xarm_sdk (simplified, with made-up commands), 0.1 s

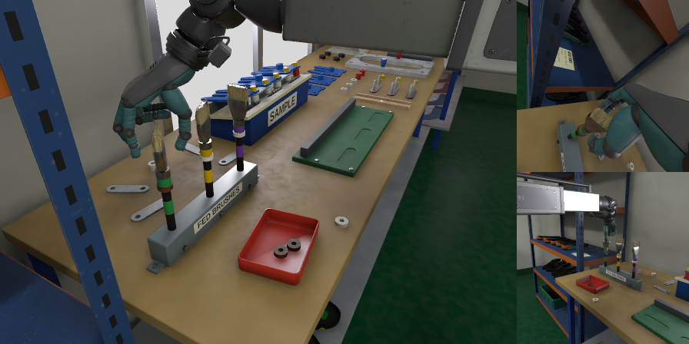R 763 172 216, 0 0 -100, 75 67 0, 51, tips 15 15 122, 24 80 123, 6 81 123, -8 30 76, -18 32 68. Camera 382 533 480, 42 -74 -53, -87 -49 0
arm.set_servo_cartesian([763.1, 172.5, 216.3, -180.0, -0.2, 131.8])
arm.set_gripper_position(467)
arm.move_thumb(15.1, 14.7, 121.8)
arm.move_index(23.9, 80.5, 123.1)
arm.move_middle(6.5, 81.2, 123.0)
arm.move_ring(-8.2, 30.2, 76.5)
arm.move_little(-17.5, 31.5, 67.7)

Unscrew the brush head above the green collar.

arm.set_servo_cartesian([790.5, 174.5, 221.0, -180.0, -0.2, 131.8])
arm.set_gripper_position(475)
arm.move_thumb(15.1, 14.2, 121.8)
arm.move_index(23.6, 80.2, 123.1)
arm.move_middle(6.4, 80.6, 123.0)
arm.move_ring(-8.2, 30.8, 77.5)
arm.move_little(-17.3, 31.8, 68.8)
